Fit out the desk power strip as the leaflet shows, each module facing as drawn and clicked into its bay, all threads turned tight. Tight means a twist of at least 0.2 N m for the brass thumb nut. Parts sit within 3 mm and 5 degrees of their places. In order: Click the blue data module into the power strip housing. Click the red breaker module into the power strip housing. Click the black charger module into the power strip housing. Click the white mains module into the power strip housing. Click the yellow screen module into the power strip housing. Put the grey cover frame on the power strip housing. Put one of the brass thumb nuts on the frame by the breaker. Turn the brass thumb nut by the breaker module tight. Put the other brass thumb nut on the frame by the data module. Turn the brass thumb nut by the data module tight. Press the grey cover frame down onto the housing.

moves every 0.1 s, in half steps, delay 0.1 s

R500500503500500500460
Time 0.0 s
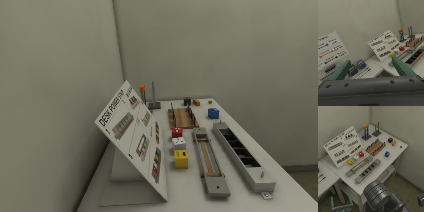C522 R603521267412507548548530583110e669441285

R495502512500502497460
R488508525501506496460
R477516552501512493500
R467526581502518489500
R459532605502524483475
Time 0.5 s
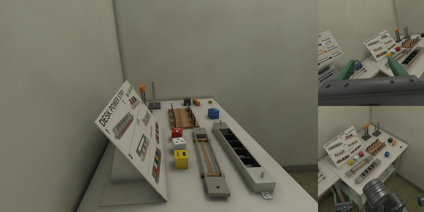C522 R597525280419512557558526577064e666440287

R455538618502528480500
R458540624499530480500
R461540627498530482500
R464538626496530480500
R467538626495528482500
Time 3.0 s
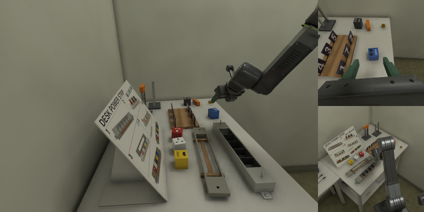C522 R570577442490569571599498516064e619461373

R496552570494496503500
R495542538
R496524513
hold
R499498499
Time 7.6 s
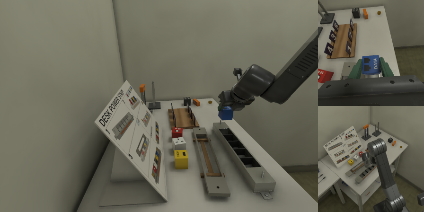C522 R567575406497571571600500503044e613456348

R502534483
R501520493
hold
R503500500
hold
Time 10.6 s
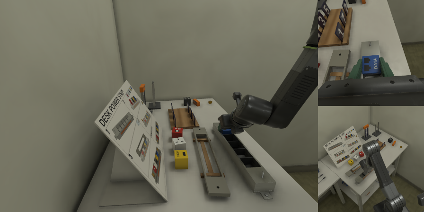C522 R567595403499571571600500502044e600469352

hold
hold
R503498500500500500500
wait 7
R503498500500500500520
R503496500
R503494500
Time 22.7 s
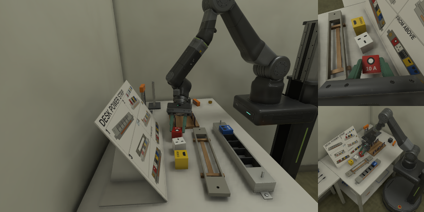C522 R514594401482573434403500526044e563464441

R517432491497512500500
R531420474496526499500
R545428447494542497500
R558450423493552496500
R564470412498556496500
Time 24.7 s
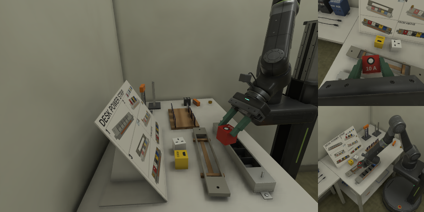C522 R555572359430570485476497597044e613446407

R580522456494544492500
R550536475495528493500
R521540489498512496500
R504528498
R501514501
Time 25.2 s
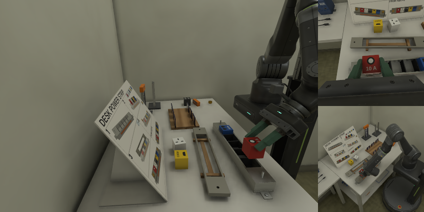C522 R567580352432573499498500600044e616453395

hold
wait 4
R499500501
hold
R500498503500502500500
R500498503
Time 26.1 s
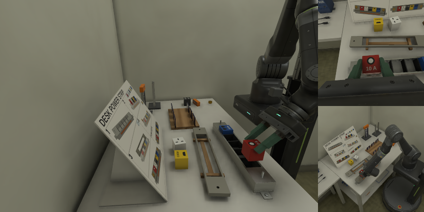C522 R567581352432573499498500600044e616453394

hold
hold
R499504501
R497510500
R497518500499500501500
R500524503
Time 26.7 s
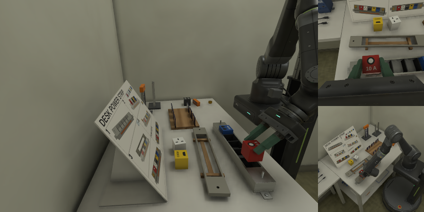C522 R566582352432573499499500600044e615455392

R502528504
R501528501
R500526500
R499528501
R500528503
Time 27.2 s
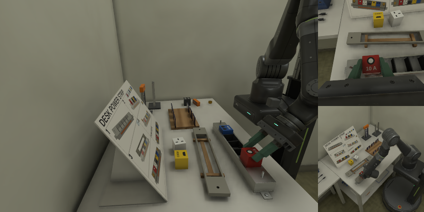C522 R566590352431573499499500600044e613460387

R499532501
R499530501
R499530501
R499522501
hold
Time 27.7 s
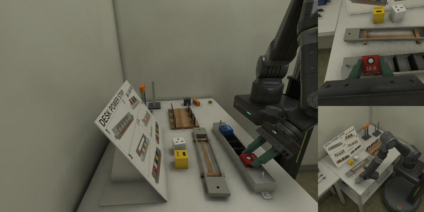C522 R566595352431572499499500600044e613463383

R499508501
R500498503
R500494503
hold
hold
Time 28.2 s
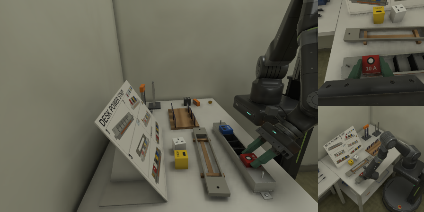C522 R566595352431573499498500600044e613463384

R500498503
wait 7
R500498503500500500520
R500496503
R500494503
hold
hold
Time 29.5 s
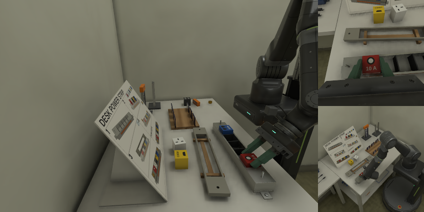C522 R566594352431573499498500600064e613462384

R501498501
hold
hold
hold
R501492501
R500484503
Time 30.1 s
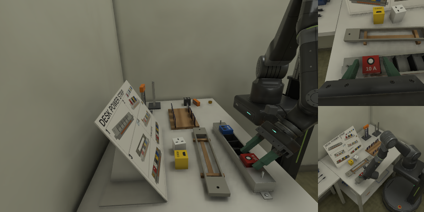C522 R566594352431573499498500600064e613462385

R499466504
R495452514501498499500
R484448545501496496500
R470454581503496494500
R462470608504496493500
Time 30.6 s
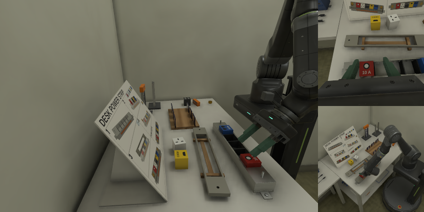C522 R563583361433574498496499600064e612452398

R459484620502494491500
R461492627504494490500
R464494629504496490500
R467496629502498491500
R471496630501500490500
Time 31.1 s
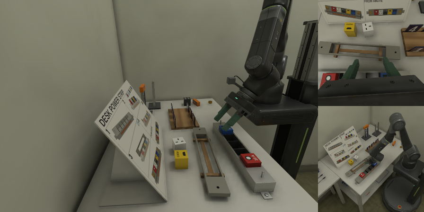C522 R553580394440580497491497600064e605443419

R475496632501502490500
R477496633500502492500
R480498633500504494500
R483496633500506494500
R487496631498506496500
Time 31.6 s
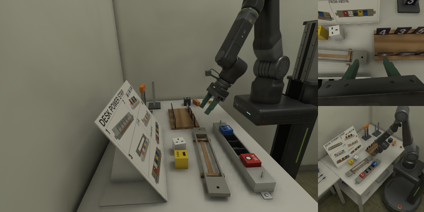C522 R547580429446584498494498600064e601439441

R490496631497506500500
R492494625499506501500
R495494619499508501500
R496494621499508504500e504500576
R498494622499508507500
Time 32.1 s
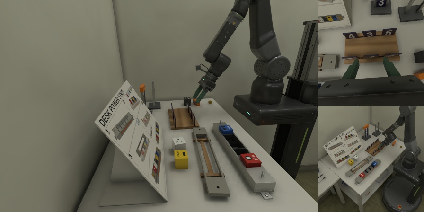C522 R545579462446584498499501600064e601438461

R499494629500508508500
R502496632502506510500
R505498634502504513500
R507502633504502514500
R504514612503502511500
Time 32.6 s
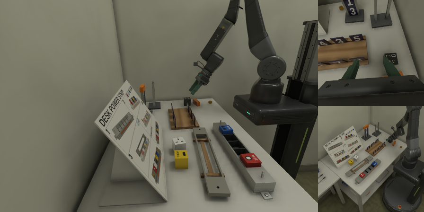C522 R545579497437578501503501600064e602441483

R498528582503500508500
R491532546
R491528516500500503500
R494518500
hold
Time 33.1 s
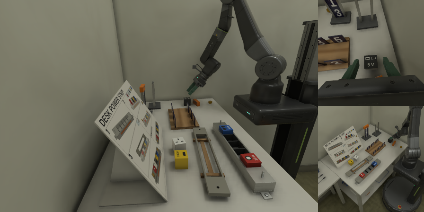C522 R544586509434575501503501600064e597449497

hold
hold
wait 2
R500498494
R501498493
hold
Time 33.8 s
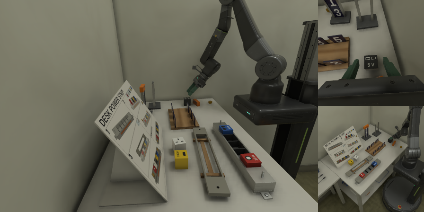C522 R544586508434575502503500600064e597449497

hold
R496506499
R491516498
R484530499501502499500
R482538500
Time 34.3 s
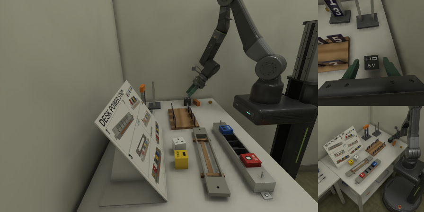C522 R542589508434575502504500600064e594451500

R486538498
R493528499
R499516499501502501500
R501508499
R503504497
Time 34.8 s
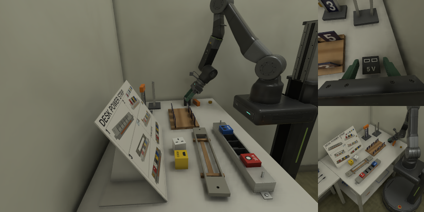C522 R540596508434575504505499600064e588458505

hold
hold
R501498499500500500466
hold
hold
hold
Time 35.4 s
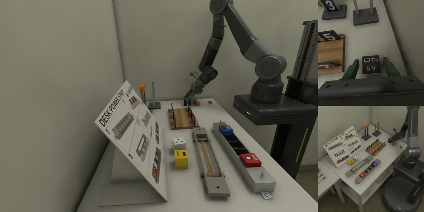C522 R540596508434575504505499600056e588458506

hold
hold
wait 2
R501494499
R501486499
R503470497
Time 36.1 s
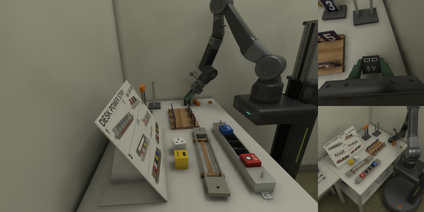C522 R540595508434575504505499600044e589457505

R501454493
R499434472501504499500
R499422448503506497500
R500426425503506497500
R503442411503506497500
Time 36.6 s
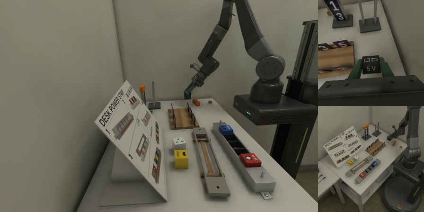C522 R539579499436576507508498600044e599443484

R503462395501502496500
R504476385500500494500
R510488379498498493500
R515496376498496490500e515488430
R516500375498494493500e512492430
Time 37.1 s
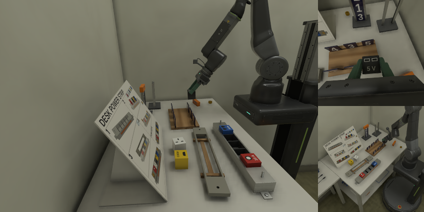C522 R541573469441580507509497600044e607436463

R518500376498494496500e511496437
R522502380498494496500
R522500383500494497500
R524500381499494499500
R525498380499492501500
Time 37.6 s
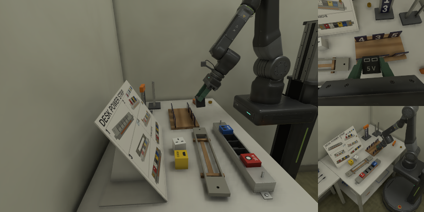C522 R547572437443582505504497600044e610435447

R528498380497492503500
R531498380499494504500
R535498381499496504500
R538498381497496506500
R539498382496496507500
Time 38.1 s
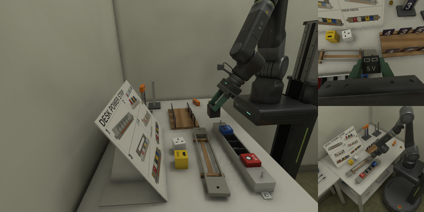C522 R555572404439579501499498600044e613437431

R542502385496498507500
R541510392497498506500
R538518405497498506500
R526530435496500504500
R517536467
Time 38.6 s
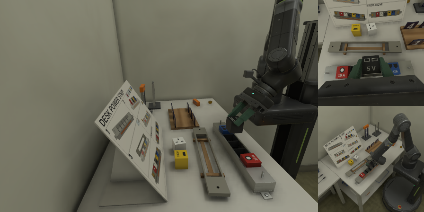C522 R565576378434575499498500600044e615443411

R505530488
R501518499
hold
hold
hold
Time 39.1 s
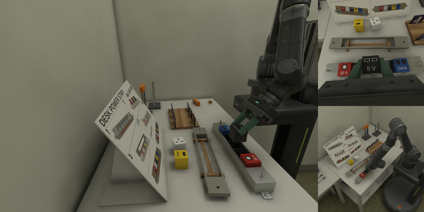C522 R566580376434575499498500600044e614446406

hold
hold
R500500506
hold
hold
R500498503
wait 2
R501504501
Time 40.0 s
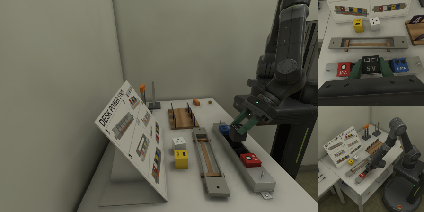C522 R566580377434575499498500600044e614446406

R500512500501500501500
R500522500
R499528501
R500528503
R501528501
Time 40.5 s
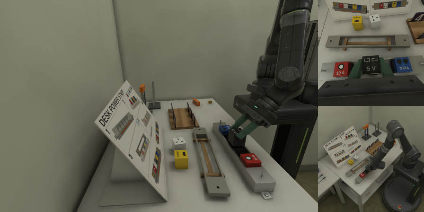C522 R565586377434575499498500600044e612451400

R501528501
R500528503
R500528503
R500532503
R500530503
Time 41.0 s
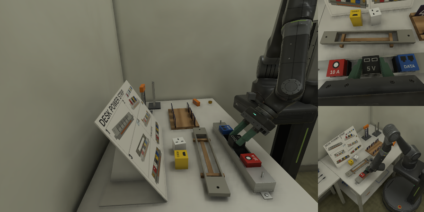C522 R566593377433575499498500600044e610456393

R500530503
R500520503
hold
R500510503
R500498503
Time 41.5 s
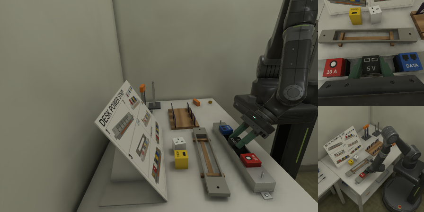C522 R566595377433574499498500600044e609458391

R500496503
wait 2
R500496503500500500520
hold
R500494503
hold
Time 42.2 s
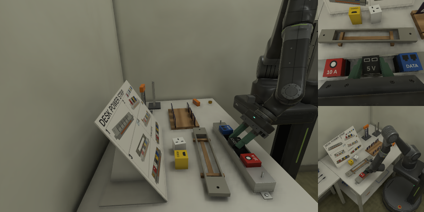C522 R565595377434575499498500600045e609457392

hold
R501500501
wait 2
R501492501
R500484503
R497466503
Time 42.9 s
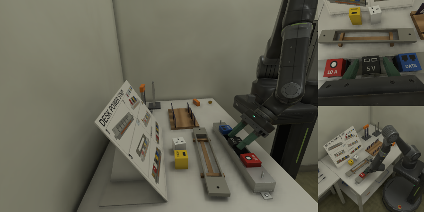C522 R566593377434575499498499600064e610455394

R489452503
R458446508500496500500
R419448513500490500500
R388460517500488500500
R374474521501488501500
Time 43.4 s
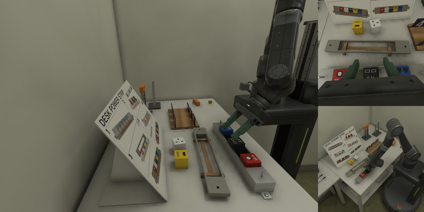C522 R553581379434575496494499600064e605447410

R369486522500486503500
R371494523499486504500
R389510521497488503500
R412524514497492503500
R446532506
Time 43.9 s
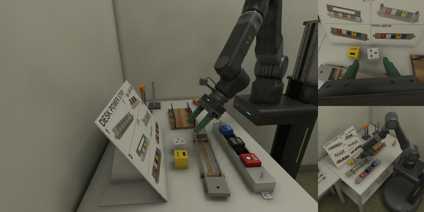C522 R521581384434574488482500598064e588452417

R476530500499498501500
R496518499
R501506499
hold
R501498501
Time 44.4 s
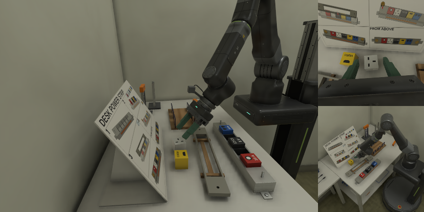C522 R516586384433573487481500598064e584456414

R500498503
R496504502
R492514500
R486526498
R484536497
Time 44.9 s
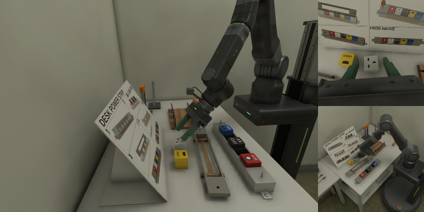C522 R514589383433573487481500598064e582458413

R487536496
R493528499
R499516501
R503506503
R503500503
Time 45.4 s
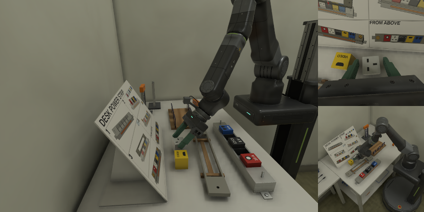C522 R511596383433573487481500598064e578464409

hold
hold
R501498501500500500466
hold
hold
hold
